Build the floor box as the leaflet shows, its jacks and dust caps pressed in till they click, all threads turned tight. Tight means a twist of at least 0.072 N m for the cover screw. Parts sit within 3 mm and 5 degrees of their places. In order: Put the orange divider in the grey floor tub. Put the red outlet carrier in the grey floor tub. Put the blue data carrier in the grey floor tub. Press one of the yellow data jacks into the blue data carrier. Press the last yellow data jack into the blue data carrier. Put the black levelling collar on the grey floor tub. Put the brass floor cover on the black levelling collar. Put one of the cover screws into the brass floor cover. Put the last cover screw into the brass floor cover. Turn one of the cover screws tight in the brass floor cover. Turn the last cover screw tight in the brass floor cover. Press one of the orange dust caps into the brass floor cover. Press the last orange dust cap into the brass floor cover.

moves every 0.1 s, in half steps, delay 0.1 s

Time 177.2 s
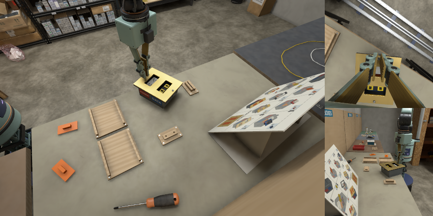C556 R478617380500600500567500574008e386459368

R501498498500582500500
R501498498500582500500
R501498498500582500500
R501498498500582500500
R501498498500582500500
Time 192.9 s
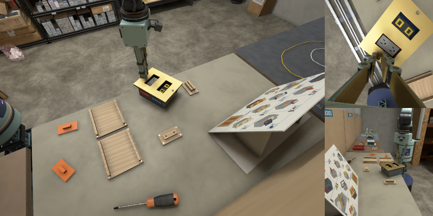C556 R479617380500600500492500400015e386459368

R500500500500502500486
hold
R500500500500500500500
hold
hold
hold
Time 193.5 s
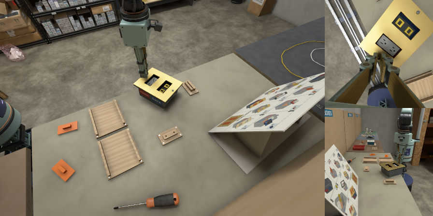C556 R479617380500600500492500400007e386459368

R501500498500508500500
R500500500500538500500
R500500500500568500500
R500500500500580500500
R501500498500582500500
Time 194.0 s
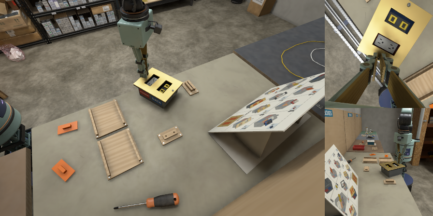C556 R479617380500600500466500406007e386459368

R501500498500582500500
R500500500500582500500
R500500500500584500500
R500500500500582500500
R500500500500582500500
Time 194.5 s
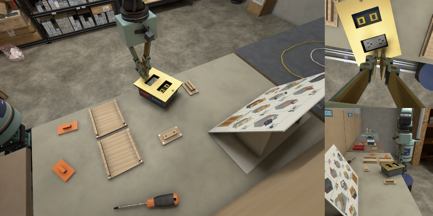C556 R479617380500600500410500457007e386459368

R500500500500582500500
R500500500500582500500
R500500500500582500500
R500500500500582500500
R501500498500582500500
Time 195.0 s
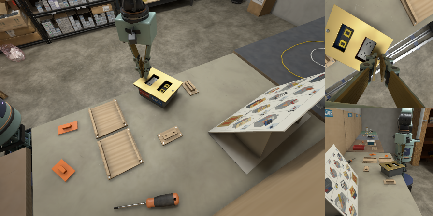C556 R478617380500600500403500525007e386459368

R501500498500582500500
R500500500500584500500
R500500500500584500500
R500500500501582498500
R501500498501582498500
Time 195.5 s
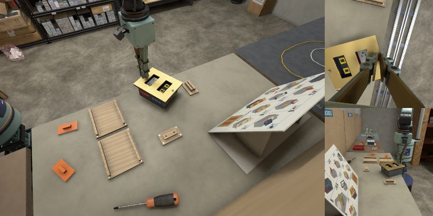C556 R478617380500600500455500589007e386459368

R501500498500582500500
R501500498501582503500
R501500498502582501500
R501500498501584498500
R501500498498582499500
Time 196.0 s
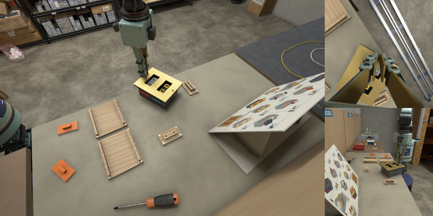C556 R478617380500600501530500595007e386459368

R501500498499582502500
R501500498500582500500
R501500498501584498500
R501500498500584500500
R501500498499582502500
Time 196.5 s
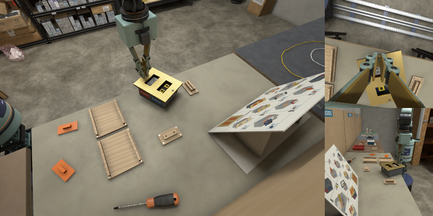C556 R478617380501600500588499547007e386459368

R501500498500582500500
R499500497499582497500
R499500497500582500500
R501500498499582502500
R501500498499582502500
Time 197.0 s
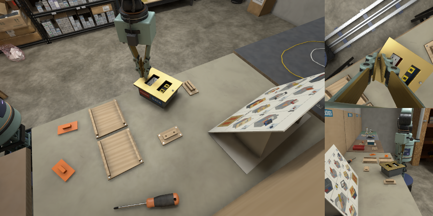C556 R479617380501600500596499472007e386459368

R499500497500582500500
R499500497501582498500
R499500497500582500500
R501500498500570500500
R501500498499538502500
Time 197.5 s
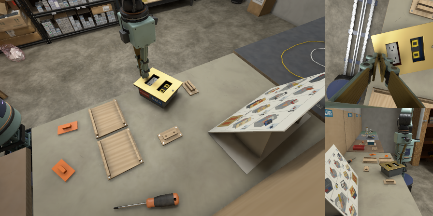C556 R479617380501600501549500413007e386459368

hold
hold
R498500499501498498510
R498500499501500498507
hold
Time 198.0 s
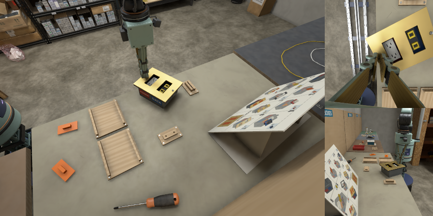C556 R479617380500600501533501406007e386459368

R501502498497498501500
R500502500497496501500
R501500503500472500500
R500500500500438500500
R500500500500420500500
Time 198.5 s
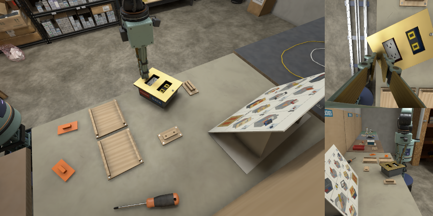C556 R478617380500600500540500408015e386459368

R500500500500416500500
R500500500500416500500
R500500500500416500500
R500500500500416500500
R500500500500418500500
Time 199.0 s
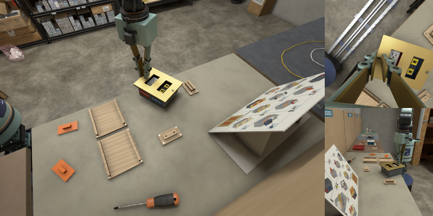C556 R478617380500600500593500463015e386459368

R500500500500418500500
R500500500500416500500
R500500500500416500500
R500500500500416500500
R500500500500418500500
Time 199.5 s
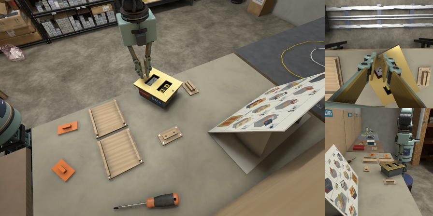C556 R478617380500600500592500539015e386459368

R500500500500418500500
R500500500500416500500
R500500500500416500500
R500500500500418500500
R500500500498418499500
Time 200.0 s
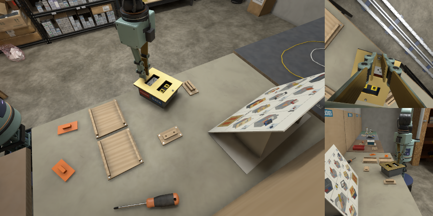C556 R478617380500600501538499593015e386459368

R500500500498416499500
R500500500500416500500
R500502500500418500500
R500500500500418500500
R500500500500416500500
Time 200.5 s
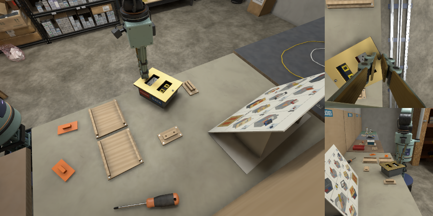C556 R478617380500600500462500592015e386459368

R500500500500416500500
R500500500500416500500
R500500500500416500500
R500500500500418500500
R500500500500418500500
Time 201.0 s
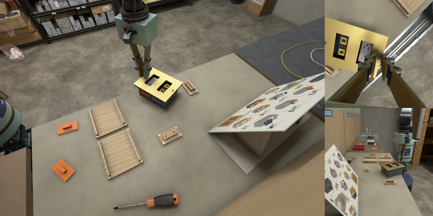C556 R478617380500600500408500538015e386459368

R500500500500418500500
R500500500500416500500
R500500500500416500500
R500500500500416500500
R500500500501418498500
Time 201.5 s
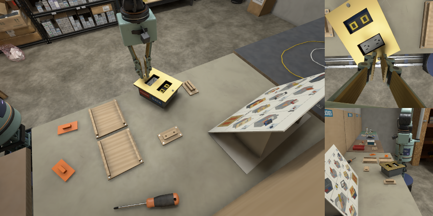C556 R478616380500600500407500462015e386459368

R500500500501418498500
R500500500498418499500
R500502500498418499500
R500500500500416500500
R501500498500430500500
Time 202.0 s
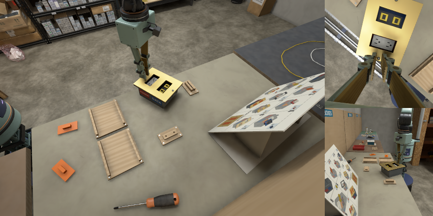C556 R478617380500600500460500408015e386459368

R502500501500462500500
hold
R500502500500500500500
hold
R500500500500500500486
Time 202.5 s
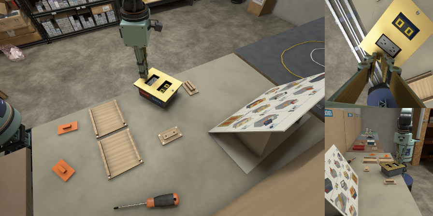C556 R479617380500600500492500400015e386459368

hold
hold
hold
hold
hold
R498500499500514500500
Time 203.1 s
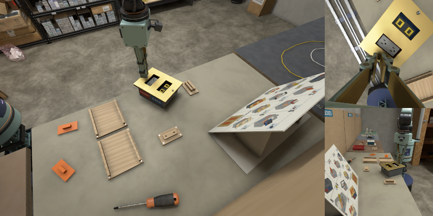C556 R479617380500600500493500400008e386459368

R498500499500546500500
R498500499500572500500
R500500500500582500500
R500500500502582501500
R500500500502582501500
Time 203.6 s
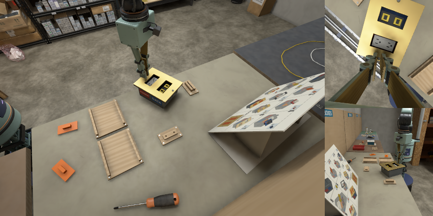C556 R479617380501600500449500414008e386459368

R498500499500582500500
R500500500500582500500
R500500500500582500500
R500500500502582501500
R500500500500582500500
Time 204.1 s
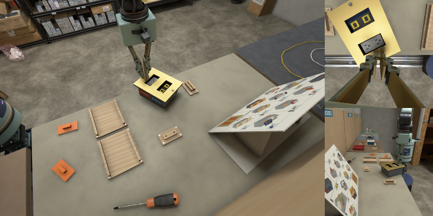C556 R479617380501600500404501474008e386459368

R500500500500582500500
R500500500500584500500
R500500500502582501500
R500500500502582501500
R500500500500582500500
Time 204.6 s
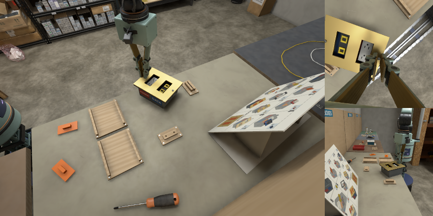C556 R478617380500600500413500549008e386459368

R500500500500582500500
R500500500500582500500
R501500498502582501500
R501500498500582500500
R501500498500582500500
